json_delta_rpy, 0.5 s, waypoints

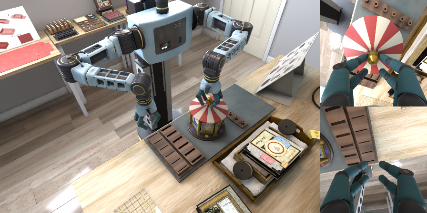R 385 -322 180, 0 0 -100, -15 -99 0, 22, tips 19 -19 131, 19 19 131, -19 19 131, -19 -19 131. L 463 -42 205, 0 1 -100, 90 44 0, 26, tips 19 21 131, 19 -21 131, -19 -21 131, -19 21 131. Base. Camera 932 -556 870, -62 34 -71, 54 84 -7

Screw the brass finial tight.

{"right": {"position": {"x": 0.0, "y": 0.1, "z": 0.0}, "index": {"index_x": 0.0, "index_y": 0.6, "index_z": 0.1}, "middle": {"middle_x": 0.0, "middle_y": 0.1, "middle_z": 0.0}, "ring": {"ring_x": 0.0, "ring_y": -0.4, "ring_z": 0.1}}, "left": {"position": {"x": 9.9, "y": 16.3, "z": 0.0}, "rotation": {"roll": 0.0, "pitch": -0.3, "yaw": 61.2}, "thumb": {"thumb_x": 0.0, "thumb_y": 0.7, "thumb_z": 0.1}, "index": {"index_x": 0.0, "index_y": 0.1, "index_z": 0.1}, "middle": {"middle_x": 0.0, "middle_y": 0.8, "middle_z": -0.1}, "ring": {"ring_x": 0.0, "ring_y": 0.1, "ring_z": 0.0}}, "base": {"forward": 0.0, "left": 0.1, "turn_left": 0.0}}
